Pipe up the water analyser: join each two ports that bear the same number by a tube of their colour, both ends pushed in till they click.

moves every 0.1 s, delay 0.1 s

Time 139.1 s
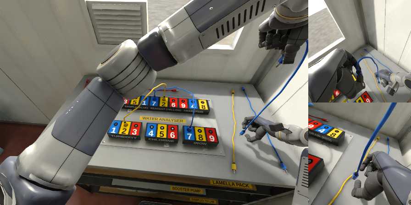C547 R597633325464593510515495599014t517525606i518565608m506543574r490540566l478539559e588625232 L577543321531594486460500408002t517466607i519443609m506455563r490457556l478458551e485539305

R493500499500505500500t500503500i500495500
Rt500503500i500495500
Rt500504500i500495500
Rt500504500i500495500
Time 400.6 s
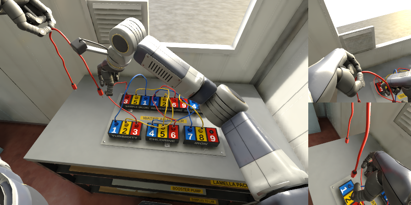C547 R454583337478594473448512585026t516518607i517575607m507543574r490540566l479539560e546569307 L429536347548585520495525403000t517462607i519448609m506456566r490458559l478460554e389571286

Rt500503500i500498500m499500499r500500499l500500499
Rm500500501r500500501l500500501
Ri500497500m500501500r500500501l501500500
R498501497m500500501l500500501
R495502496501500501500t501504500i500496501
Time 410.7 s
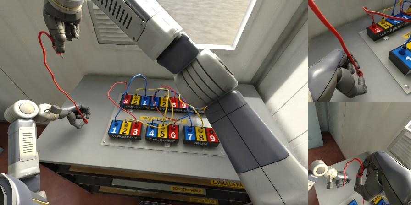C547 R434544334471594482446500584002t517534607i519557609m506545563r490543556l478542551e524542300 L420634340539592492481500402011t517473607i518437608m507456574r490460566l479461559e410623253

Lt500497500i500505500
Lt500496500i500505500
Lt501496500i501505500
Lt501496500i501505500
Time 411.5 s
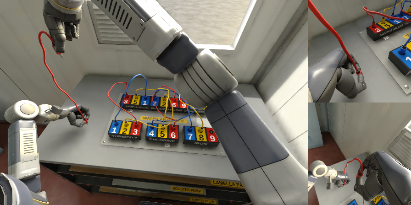C547 R434544334471594482446500584002t517534607i519557609m506545563r490543556l478542551e524542300 L420634340539592493481500402003t518467607i518444608m507456573r490460565l479461558e411624253

R515504498500501500500 L510488500t502473482i506525480m500500497r500500497l501500498
R525507497500503501500 L517478500m500500497r500500497l501499498
R535510497500504501500e535516513 L524470501t502474481m500500497r500500497l501499498
R543514497500505501500e541518513 L530462502m500500497r500500497l500500498
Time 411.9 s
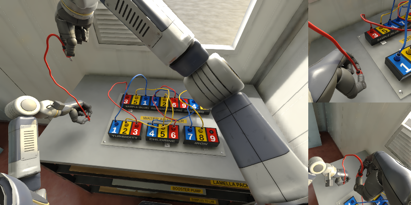C547 R442546334470594483449499586002t517534607i519557609m506545563r490543556l478542551e530545303 L425627340539592493481500402002t519466607i519443609m507456569r491460561l479460555e410623254

R548516496500505500500e545523510 L534457501
R550516495500505500500e543522507 L535456501i506526479m500500497r500499497l500500498
R551517495500505500500e544523503 L535456502e487478530
R551517496500505501500e544523499 L535456502m500500497r499499498l500499498e487476535
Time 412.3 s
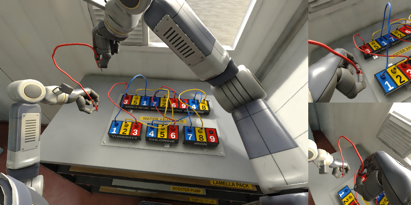C547 R462554332467594486456498590002t517534607i519557609m506545563r490543556l478542551e549556308 L439609341538592493482500402002t519466607i519443609m507456565r491459558l479460553e405618263

R551517496500505500500 L536458503e491475537
R550516496500505500500 L539464505500502500500
R550517496500505500500 L542473508500503500500m500499499r500498499l500499499
R550517496500505500500 L546482512501504500500
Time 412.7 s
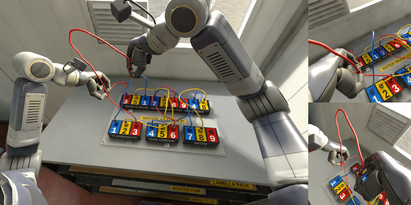C547 R484561331465593489463497593002t517534607i519557609m506545563r490543556l478542551e569565306 L455592344538592492479500402002t519466607i519443609m507456563r490459557l479459551e401605279

R550516496499505501500 L549490515501505500500
R550516496499505501500e538524479 L551496517501506500500e519486529
R550517496500505500500e537523475 L552499518501507500500e522486527
R550517495500505500500e533525472 L552499519502507500500e526487526
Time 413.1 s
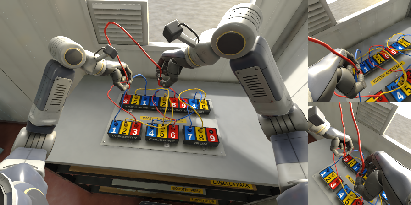C547 R506569330463593492471497596002t517534607i519557609m506545563r490543556l478542551e585576298 L477588351537592489471500404002t519466607i519443609m507455563r490457556l478459551e408598293

R550517495500505500500e529526470 L552499519502507500500e529487525
R550517496500505500500e526526468 L552500519502506500500e531486524
R549516496500505500500e522525466 L552500519502506500500e533485522
R549516496500505500500e519524464 L552500519502507500500e535484520
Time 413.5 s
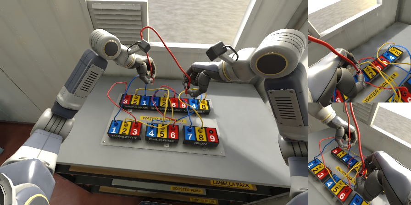C547 R528576329462592495479496598002t517534607i519557609m506545563r490543556l478542551e598588285 L500588360535593487461502408002t519466607i519443609m507455563r490457556l478459551e420591305

R549517496500506500500 L552500519502507500500e537482518
R548517496500506500500 L551500519501507500500
R546518496500505500500 L550500518501507500500
R540521497500504500500 L545504517502506500500
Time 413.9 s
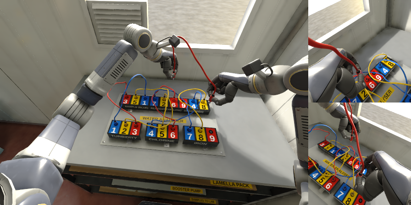C547 R549584328461592499487496599002t517534607i519557609m506545563r490543556l478542551e605599269 L523588368533593484451502413002t519466607i519443609m507455563r490457556l478459551e436583313

R531525497500503500500 L538510515502505500500
R519531498500502500500 L527520511
R510535499 L516529507501502499500
R503538499500501499500e483525476 L506537504
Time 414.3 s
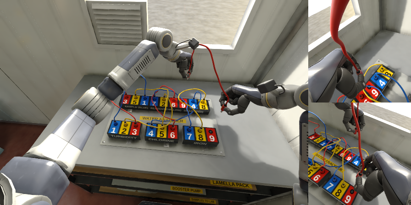C547 R562597327460592500491496600002t517534607i519557609m506545563r490543556l478542551e603610256 L538594374531593483446503416002t519466607i519443609m507455563r490457556l478459551e451579315

R499540499e480524476 L501542501
R499539499e477523478 L498543499
R499537499e477520481 L498540499
R499532499 L498535499
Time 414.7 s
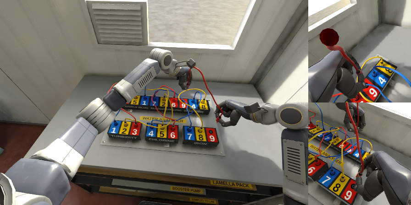C547 R562615327460592501492496600002t517534607i519557609m506545563r490543556l478542551e594620245 L540613375532593483445504417002t519466607i519443609m507455563r490457556l478459551e452587312

R499526499 L499530499
R499519499 L499521499
R499513499 L499514499e499503499
R499507499 L499508499t503473480i507527478
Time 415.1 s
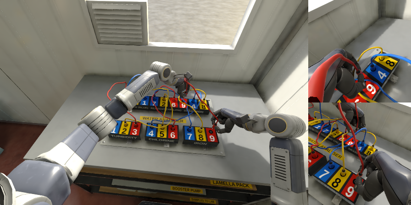C547 R562625327460592501492496600002t517534607i519557609m506545563r490543556l478542551e586626239 L540624375532593483445504417002t519466607i519443609m507455563r490457556l478459551e452594309

R499504499 L498505499
hold
hold
hold
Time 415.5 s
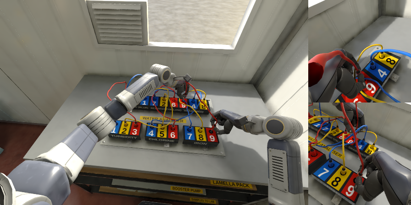C547 R562627327460592501492496600002t517534607i519557609m506545563r490543556l478542551e584627238 L540627375532593483445504417002t519466607i518443609m507455563r490457556l478459551e452594309

hold
hold
R498499499 L498499499
hold
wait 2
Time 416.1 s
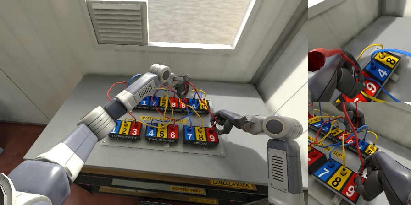C547 R562627327460592501492496600002t517534607i519557609m506545563r490543556l478542551e584627238 L539626375532593483445504417002t519466607i518443609m507455563r490457556l478459551e451594309

L497500497501500501500
L494500496
L493503496
L495506497
